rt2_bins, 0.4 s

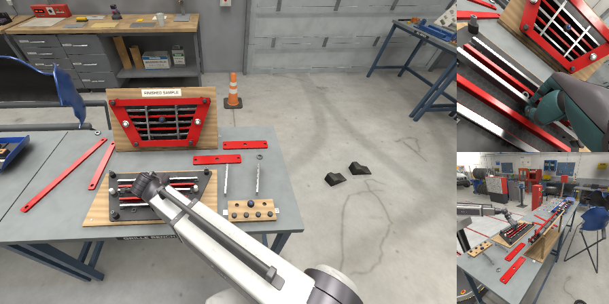R 534 446 39, -1 4 -100, 100 -1 -1, 0, tips 16 40 122, 17 59 122, 7 32 70, -8 29 64, -17 31 57. Base. Head -3 47. Camera 33 168 803, 68 -4 -73, -5 -100 0

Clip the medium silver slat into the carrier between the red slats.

0 129 128 124 128 128 132 255 128 128 128 128 128 128 128 128 128 128 128 128 128 128 128 128 128 128 128 128
